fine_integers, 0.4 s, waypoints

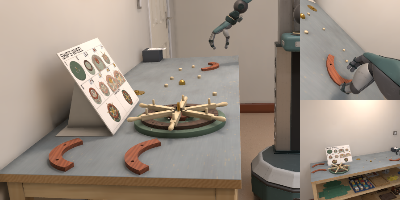R 88 -440 113, 0 0 -100, 3 -100 0, 48, tips 15 15 124, 24 78 125, 6 78 125. Base. Camera 2336 -345 417, -94 -21 -25, -20 98 -7
8811,-44005,11301,31374,508,21,4789,1511,1538,12439,2355,7813,12548,629,7840,12532,0,0,0

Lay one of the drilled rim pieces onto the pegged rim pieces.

8894,-44005,11287,31374,537,29,4789,1518,1580,12446,2404,7754,12546,629,7771,12544,-1112,0,-16
